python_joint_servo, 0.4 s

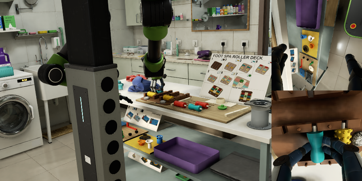R joints -51 38 57 -32 -71 -125, 533 252 43, 0 0 -100, -100 0 0, 20, tips 0 -19 145, 12 19 146, -12 19 146. L joints 0 -54 141 0 -95 0, 200 221 7, 53 0 -85, -85 0 -53, 126, tips 0 75 145, 12 -74 147, -12 -74 147. Torso joints 619. Base. Camera -765 -1074 509, 62 75 -24, 76 -65 -7
right.servo_j([-0.889, 0.671, 1.001, -0.553, -1.238, -2.184])
right.gripper.move(0.020)
right.move_thumb(0.000, -0.019, 0.145)
right.move_index(0.012, 0.019, 0.146)
right.move_middle(-0.012, 0.019, 0.146)
left.servo_j([-0.008, -0.937, 2.460, 0.001, -1.658, 0.006])
left.gripper.move(0.126)
left.move_thumb(0.000, 0.075, 0.145)
left.move_index(0.012, -0.074, 0.147)
left.move_middle(-0.012, -0.074, 0.147)
torso.move(0.619)
base.move(0.000, 0.000, 0.000)

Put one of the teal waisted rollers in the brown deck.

right.servo_j([-0.888, 0.667, 1.050, -0.545, -1.276, -2.209])
right.gripper.move(0.027)
right.move_thumb(0.000, -0.023, 0.145)
right.move_index(0.012, 0.022, 0.147)
right.move_middle(-0.012, 0.022, 0.146)
